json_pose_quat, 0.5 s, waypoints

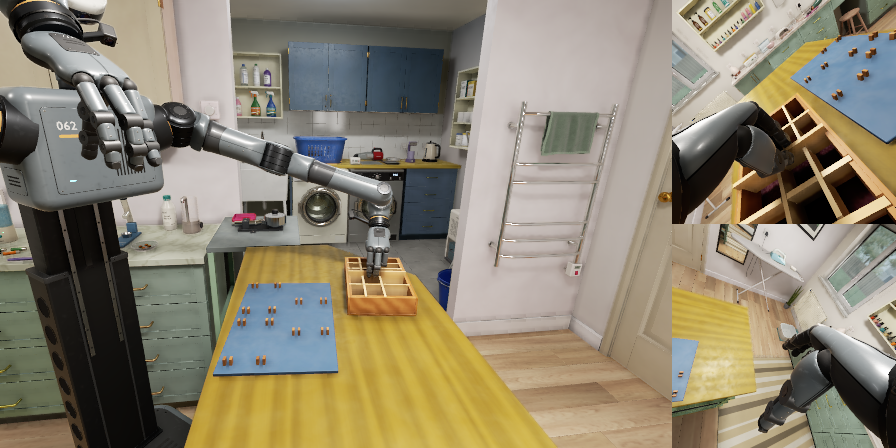R 516 -188 1318, 0 0 -100, 100 0 0, 96, tips 17 -13 122, 29 106 123, 6 107 125, -18 107 121. L 607 442 927, 1 -13 -99, -47 88 -12, 0, tips 17 -37 123, 24 -54 125, 6 -53 124, -14 -43 57. Base. Camera 960 -423 1363, -46 84 -30, 87 49 2
{"right": {"position": [0.516, -0.188, 1.318], "rotation": [0.000, -0.707, -0.707, 0.000], "gripper": 0.096, "thumb": [0.017, -0.013, 0.122], "index": [0.029, 0.106, 0.123], "middle": [0.006, 0.107, 0.125], "ring": [-0.018, 0.107, 0.121]}, "left": {"position": [0.607, 0.442, 0.927], "rotation": [0.009, 0.241, -0.968, 0.064], "gripper": 0.000, "thumb": [0.017, -0.037, 0.123], "index": [0.024, -0.054, 0.125], "middle": [0.006, -0.053, 0.124], "ring": [-0.014, -0.043, 0.057]}, "base": [0.000, 0.000, 0.000]}

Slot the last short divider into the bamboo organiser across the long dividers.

{"right": {"position": [0.515, -0.188, 1.318]}, "left": {"position": [0.607, 0.442, 0.923], "rotation": [0.002, 0.246, -0.967, 0.064], "thumb": [0.022, -0.066, 0.110], "index": [0.023, -0.036, 0.117], "middle": [0.006, -0.042, 0.117], "ring": [-0.013, -0.043, 0.057]}, "base": [0.000, 0.000, -0.001]}
